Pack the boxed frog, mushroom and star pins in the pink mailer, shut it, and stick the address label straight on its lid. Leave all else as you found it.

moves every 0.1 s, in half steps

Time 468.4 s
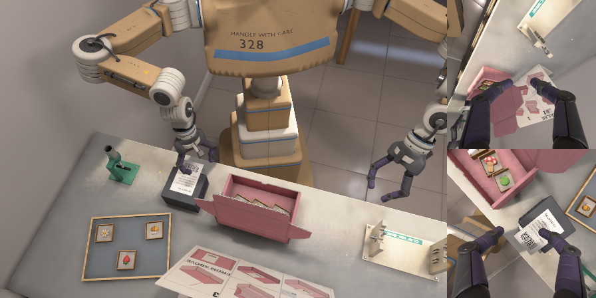C561 R461730363511597480412500453060t500461646i500538646e408647400 L581714327460583461541478411030t500524646i500477647e635661401

B525532420
B523530426
B521528432
B518525440
B516523446
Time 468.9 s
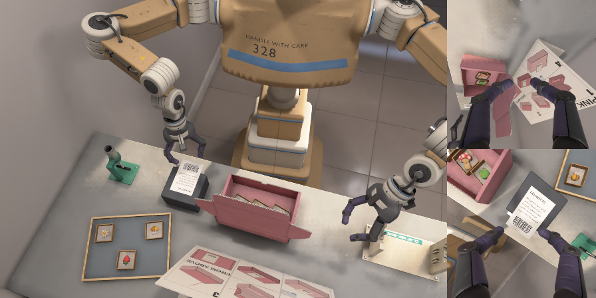C561 R452730370505597478403500477060t500461646i500538646e410647420 L559714305451583473517478404030t500524646i500477647e630661363

B513518457
B510514468
B506508481
B503504491
hold
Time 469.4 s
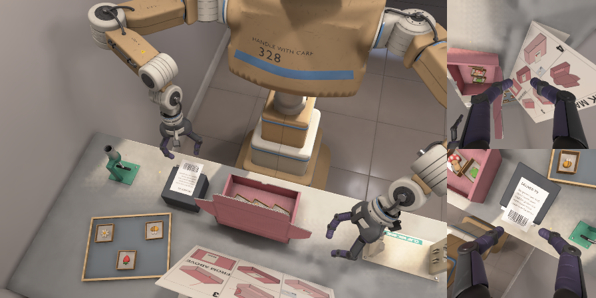C561 R449730373503597478401500487060t500461646i500538646e412647427 L549714297449583478507478403030t500524646i500477647e625661348

hold
hold
hold
R504488486506524492500t500512500i500488500 L480474520518512490500e442448491
R507476468510552484500e525478471 L463452537532522481500e382408491
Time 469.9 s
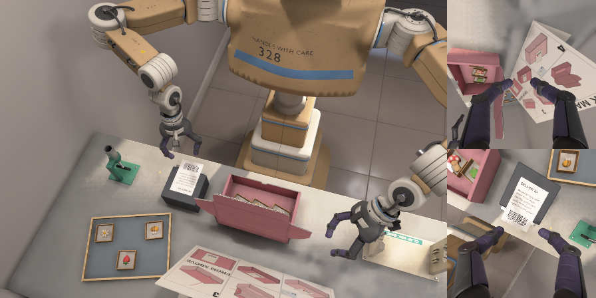C561 R449729372503598479400502492057t500463646i500536646e413647426 L548713299450585482504482402030t500524646i500477647e622659347

R509466452513574476500t500512500i500488500e535474461 L449464541532520481500e364416497
R509462448515586474500t500502500i500497500e537478459 L451500535524514485500e382454507
R513462446517590472500t500507498i500490497e539482459 L473514523512508492500
R515460444517592472500t500502500i500497500e541486459
R517460444517592472500t500508498i500489497e541488461 L504500506502500500500
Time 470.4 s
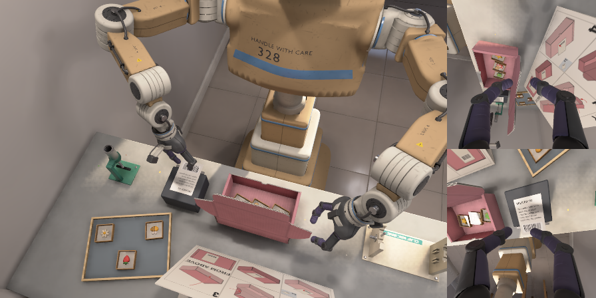C561 R452721358514598487424519562029t500477645i500522645e422641417 L539711305458591503492500400030t500524646i500477647e601647348

R515460446517590472500t500501500i500499500e541492463
R513460446517588472500t500507499i500490498e539494467
R511462446515590472500t500497501i500505502e539498467
R513462446515590472500i500505502e537506467
R513462446517592472500e539502469
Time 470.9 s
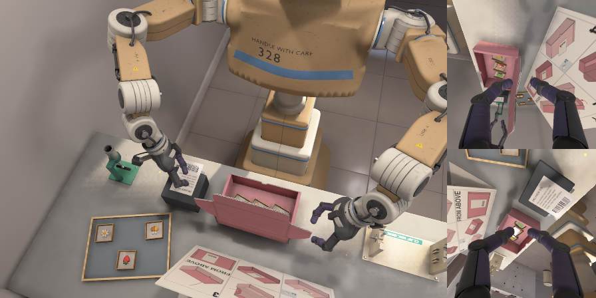C561 R455711343529595485497516599025t500478645i500520646e431640409 L539711305458591504492500400030t500524646i500477647e600647348

R515466448517590472500t500498501
R517472450515584474500 L502498506
R521504467510554482500
R524532481504528492500
R516532496
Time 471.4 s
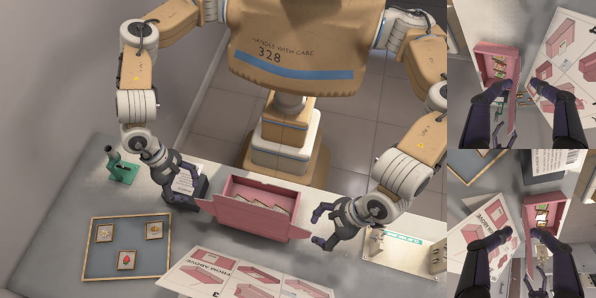C561 R460709332536591478553500585030t500476646i500523646e437644404 L539711305458591504492500400030t500524646i500477647e601647348

R508512502
hold
hold
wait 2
R500500506
R500500508
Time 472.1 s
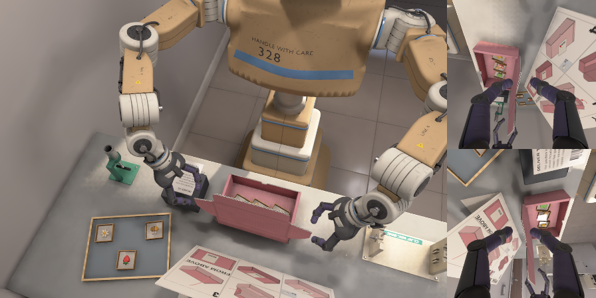C561 R460711332535591477554500584030t500476646i500523646e437645404 L539711305458591504492500400030t500524646i500477647e601647348

L502498508
hold
hold
hold
R508510504 L494512506
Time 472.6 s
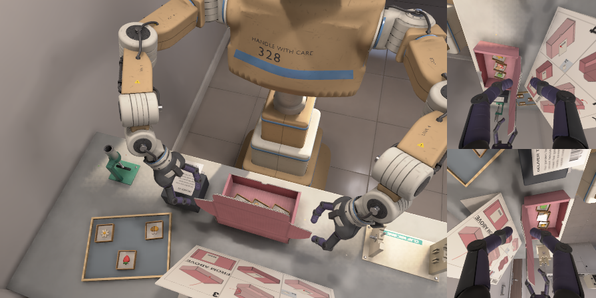C561 R460711332535591477554500584030t500476646i500523646e436645404 L539711305458591504492500400030t500524646i500477647e601647348

R512524502 L488526508e490512498
R514532500 L484534510e490514498
R514532500 L484530510
R514530500 L484530510
R514528502 L486528508
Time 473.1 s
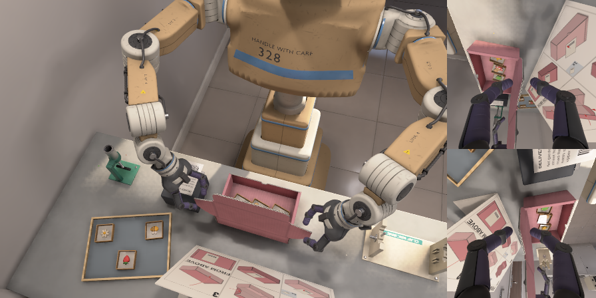C561 R463719331535591478554500584030t500476646i500523646e437650402 L535719306458591504492500400030t500524646i500477647e600650347

R508518502 L492518508
R504506504
hold
hold
Rt500505500i500496500 Lt500494500i500505500
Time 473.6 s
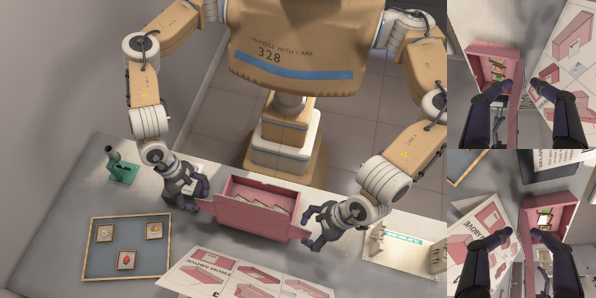C561 R464721331535591477554500584030t500476646i500523646e437651402 L534721307458591504492500400030t500523646i500477647e600652347

hold
Rt500506500i500496500 Lt500494500i500505500
Rt500505500i500496500 Lt500494500i500505500
Rt500505500i500496500 Lt500494500i500505500
Rt500505500i500496500 Lt500494500i500505500
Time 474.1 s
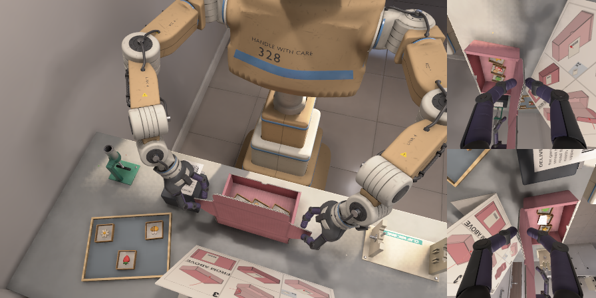C561 R464721330535591477554500584015t500485646i500517646e437651402 L534721307458591504492500400012t500513646i500485647e600652347

Rt500505500i500496500 Lt500494500i500505500
Rt500505500i500496500 Lt500494500i500505500
Rt500505500i500496500 Lt500494500i500505500
Rt500505500i500496500 Li500505500
Rt500505500i500495500 Lt500498499i500502499
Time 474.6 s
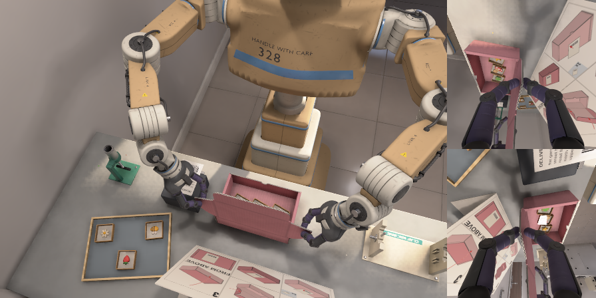C561 R464721330535591477554500584002t500492646i500511646e437651402 L534721307458591504492500400001t500507647i500489647e600652347

Ri500495500 Lt500492496i500513494
Rt500502499i500499500 Lt500484491i500524487
Rt500509495i500488494 Lt500479487i500531481
Rt500516490i500477487 Lt500480488i500529482
Rt500521488i500470482 Li500529482
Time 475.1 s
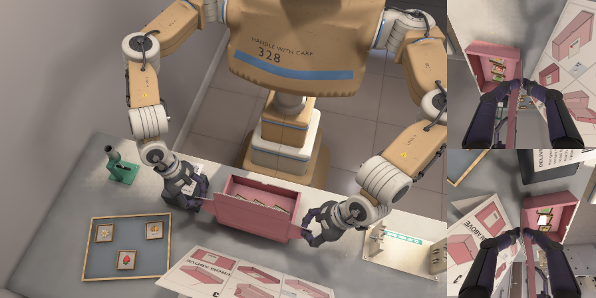C561 R464721330535591477554500584000t500495645i500509646e437651402 L534721307458591504492500400000t500505645i500491646e600652347

R502498506500502500500 L502498504500498500500
R504498510500512500500 L502498510500488500500
R508498516500524500500 L502498516500478500500
R512498520500534500500t500519489 L503496524498468500500
R515496522498538498500 L503496526498462500500
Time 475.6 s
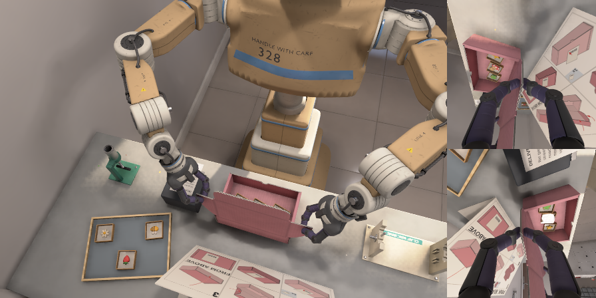C561 R465722333530591472568500574000t500495645i500509646e432653405 L535721309458591496509500400000t500505645i500492646e605653346

R516496520498540498500 L501496526500458502500
R518496520500542498500 L497496526500458502500
R522496515500542498500 L493498526500458502500
R524496513500540500500 L489498526500460500500
R526498511498540500500 L485496526502460500500
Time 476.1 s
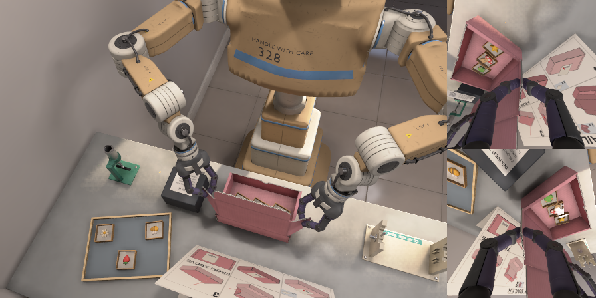C561 R469721337518591463589500545000t500495645i500508646e427655408 L534722314463591481544499410000t500505645i500492645e611656346

R528498511498540498500 L483496526502460502500
R528498509498540498500e522492483 L483498526500460502500e472490501
R530498509498540498500e531478479 L483498526498460502500e468476503
R532496507496542498500e533476479 L481498526496460504500e460468505
R532500509494540498500e539474477 L481500526496460504500e456472507
